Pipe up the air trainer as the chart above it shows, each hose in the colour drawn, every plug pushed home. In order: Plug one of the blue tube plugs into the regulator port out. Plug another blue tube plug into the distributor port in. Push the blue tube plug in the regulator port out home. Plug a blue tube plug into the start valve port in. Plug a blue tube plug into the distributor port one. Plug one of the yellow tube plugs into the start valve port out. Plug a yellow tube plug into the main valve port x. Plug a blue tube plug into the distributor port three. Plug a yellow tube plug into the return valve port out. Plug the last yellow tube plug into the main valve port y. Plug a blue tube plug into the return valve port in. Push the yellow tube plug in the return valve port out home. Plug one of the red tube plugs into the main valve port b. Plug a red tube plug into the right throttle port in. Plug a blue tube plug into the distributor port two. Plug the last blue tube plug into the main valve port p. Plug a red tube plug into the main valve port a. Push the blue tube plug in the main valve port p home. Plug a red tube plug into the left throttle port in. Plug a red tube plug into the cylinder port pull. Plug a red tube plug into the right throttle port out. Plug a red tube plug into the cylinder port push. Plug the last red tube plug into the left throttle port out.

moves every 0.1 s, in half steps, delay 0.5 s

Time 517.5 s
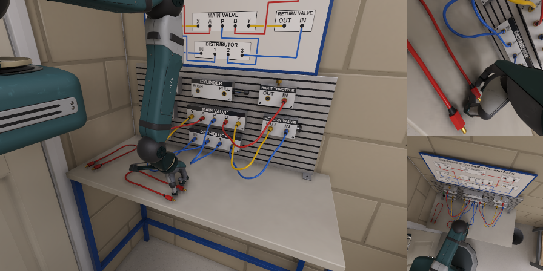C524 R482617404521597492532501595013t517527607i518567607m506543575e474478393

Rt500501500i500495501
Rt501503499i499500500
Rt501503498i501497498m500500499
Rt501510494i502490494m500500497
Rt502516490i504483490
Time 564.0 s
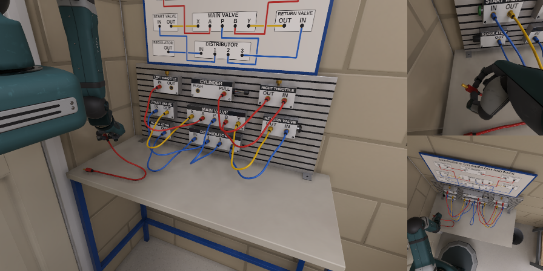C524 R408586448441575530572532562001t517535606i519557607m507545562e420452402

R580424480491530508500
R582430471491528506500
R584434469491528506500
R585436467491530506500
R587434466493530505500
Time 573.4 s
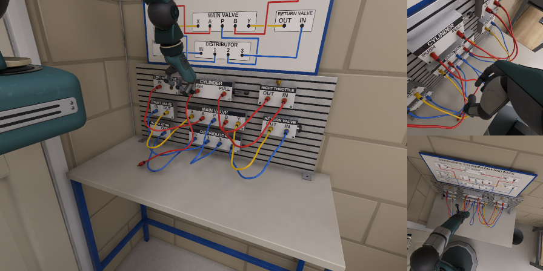C524 R475538430458578547585552490012t517527607i517566608m507543574e447411361

R455546487502466487500
R455546487502466487500
R455544487502464487500
R453544487502464487500
R453542487502466487500
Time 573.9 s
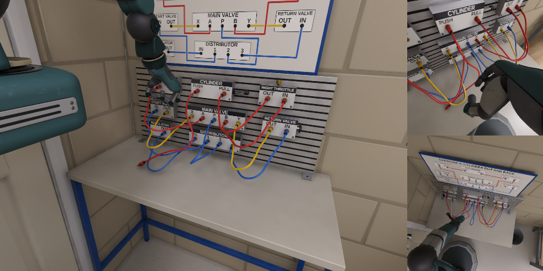C524 R462548422455584531589540521012t517527607i517566608m507543574e445413366

R455542487502466487500
R455542487501466485500
R455542489503464485500
R460542492503466485500
R462544495503466485500
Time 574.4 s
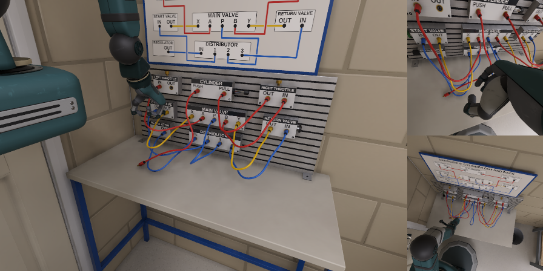C524 R451559418458589519583530546012t517527607i517566608m507543574e444419375

R468544502503466485500
R473544507503466485500
R481542516503468483500
R486542521505468483500
R491544524504468481500
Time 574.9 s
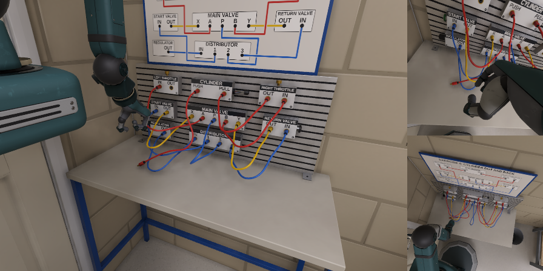C524 R441570414465593508568519571012t517527607i517566608m507543574e442428386

R493546528504468481500
R494546530504470481500
R494544530504470481500
R496544531506470478500
R501546535506470478500
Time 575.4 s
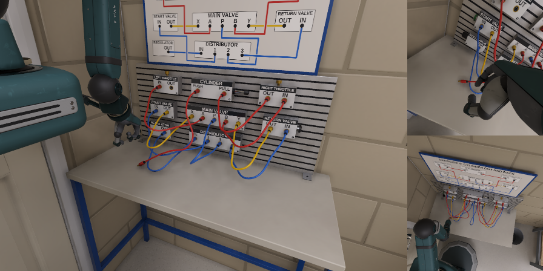C524 R435583417480598502543507590012t517527607i517566608m507543574e438444397

R510544541504474479500
R522538549504480481500
R531532553505486483500
R533530553503488485500
R524518536502492489500
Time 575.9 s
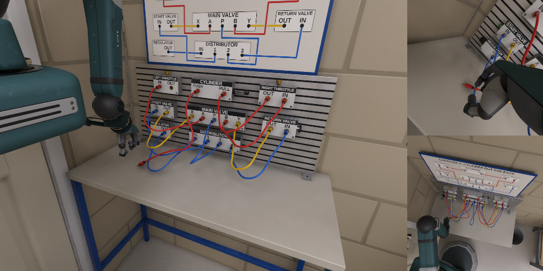C524 R435594424496600502519499598012t517527607i517566608m507543574e436454403

R511506516
hold
hold
R500520498
R500538498502502500500
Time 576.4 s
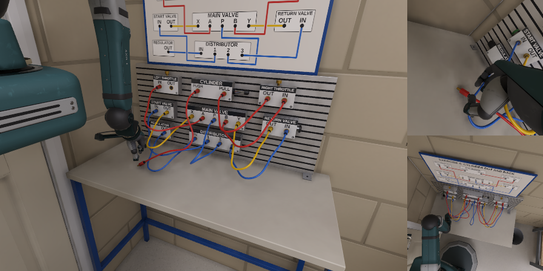C524 R441604437512599506501494600012t517527607i517566608m507543574e438465406

R500542500
R500534500
R500524502
R500518500500500500500
R500510502
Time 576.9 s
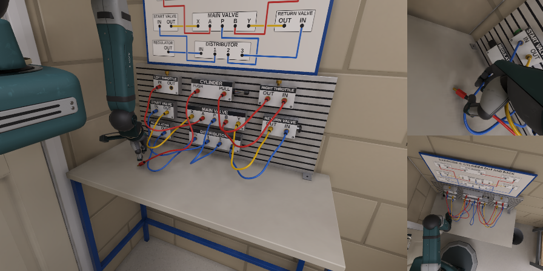C524 R442607439514599507499493600012t517527607i517566608m507543574e439470407

R500504500
hold
Rt500505499i500495500
hold
Rt500505500
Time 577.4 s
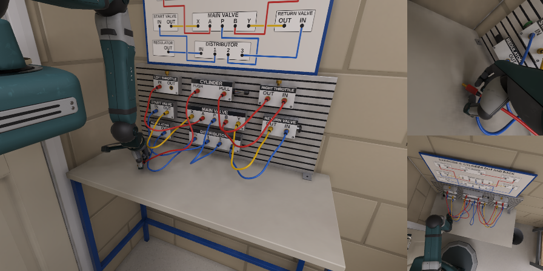C524 R442615439514599507500493600012t517527607i517566608m507543574e439476407

Ri500495500
Ri500495500
Rt500502500i500495500
Rt501501498i501497498
Rt501509494i502491494m500500498
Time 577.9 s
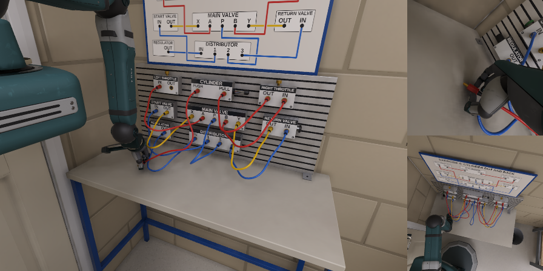C524 R442615439514599507500493600006t517531606i518562608m507543574e439476407

Rt502517490i503484489m500500497
Rt502518490i504483489m500500497
Rt502519490i503482489m500500497
Rm500500497
Rm500500497
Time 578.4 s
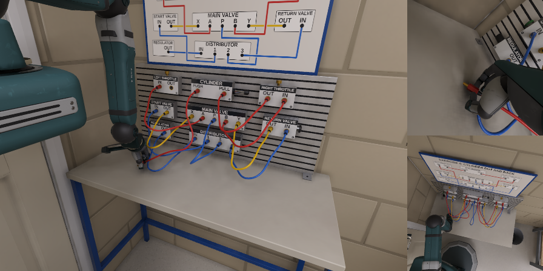C524 R442615439514599507500493600002t518533606i519558607m507543574e439476407

Rm500500497
hold
Rm500500497
hold
R497490495500502502500
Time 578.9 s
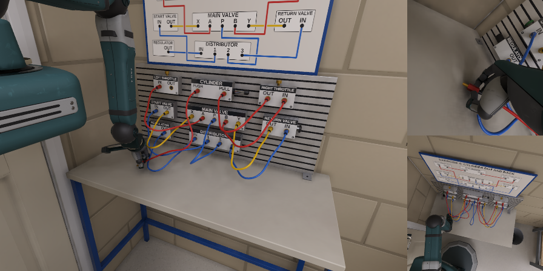C524 R442615439514599507500493600000t517535605i519557607m507544569e439476407

R491478485501504504500t503518490i503482487m500501498
R474462462498508511500
R459446439497512517500
R453436426496516521500
R455432425496518523500
R470424441496522523500
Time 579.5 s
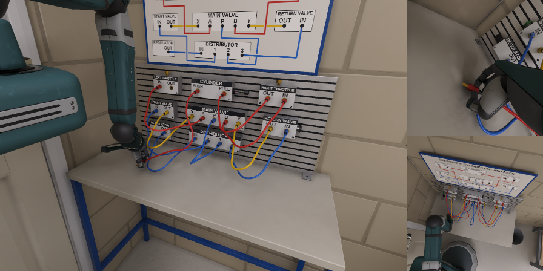C524 R442614439513599507501492600000t517536605i519557607m507544565e439476407

R490416459494528524500
R513412483494532522500
R531412500496534519500
R543414510497536517500
R545416513497536517500
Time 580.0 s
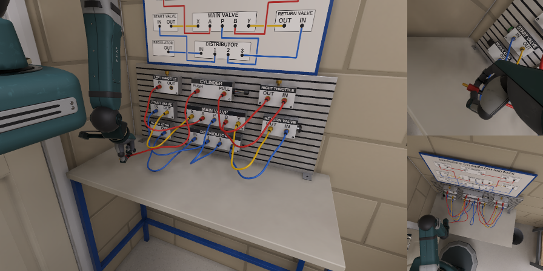C524 R431598422497600505515496599000t517536605i519557607m507545563e434462405

R546416515497536517500
R544420516497536517500
R538432517498536519500
R533448522498534519500
R528460527498534519500
